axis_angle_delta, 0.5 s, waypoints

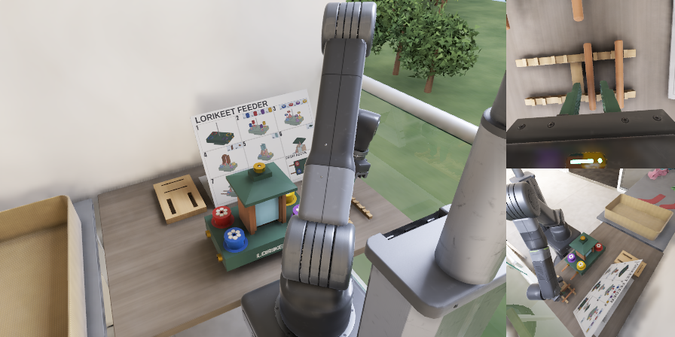R 402 -322 37, 1 25 -97, 100 -2 0, 30. Base. Camera -294 258 738, 76 -31 -57, -41 -91 -6

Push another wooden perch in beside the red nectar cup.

position: 0.0 0.0 -1.4; rotation: -0.71 -0.57 -0.41 0.1; gripper: 0.0
base: 0.1 0.0 0.0
